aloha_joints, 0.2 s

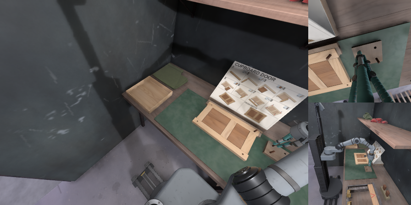R joints 3 15 56 65 -19 69 -66, 671 -153 889, 1 0 -100, 48 -87 0, 8. Torso joints 764. Base. Camera -7 221 1589, 43 43 -80, 71 -71 0
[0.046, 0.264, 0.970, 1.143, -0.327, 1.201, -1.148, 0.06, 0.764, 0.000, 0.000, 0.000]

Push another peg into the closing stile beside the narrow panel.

[0.001, 0.309, 0.845, 1.317, -0.310, 1.145, -1.129, 0.00, 0.764, 0.000, 0.000, 0.000]
